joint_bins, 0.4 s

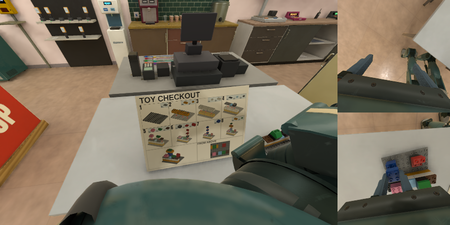R joints 102 136 -101 96 -99 89 -27, 67 -661 79, 0 1 -100, 20 98 1, 30. L joints 107 99 -81 130 105 -112 34, 261 400 247, 0 0 -100, 0 -100 0, 110. Torso joints 350. Base. Head -29 45. Camera 101 -39 501, 62 -34 -70, -48 -88 0

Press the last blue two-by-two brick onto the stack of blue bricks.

129 128 126 127 127 126 128 1 128 128 128 128 128 128 128 255 128 128 128 128 128 128
